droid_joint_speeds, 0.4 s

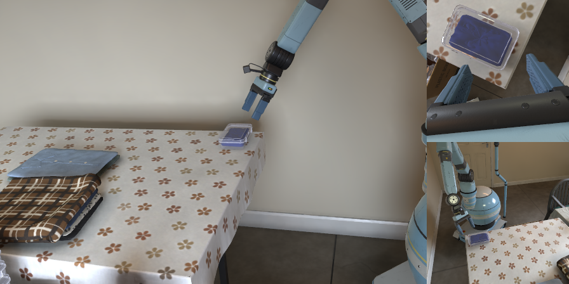R joints -22 31 14 116 -120 -17 -102, 666 426 870, 13 52 -84, 98 -20 2, 88. Camera -700 1241 1460, 83 -39 -40, -47 -88 -10

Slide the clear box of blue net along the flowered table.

[-0.17, 0.16, -0.09, -0.01, -0.01, 0.16, 0.11, 0.06]
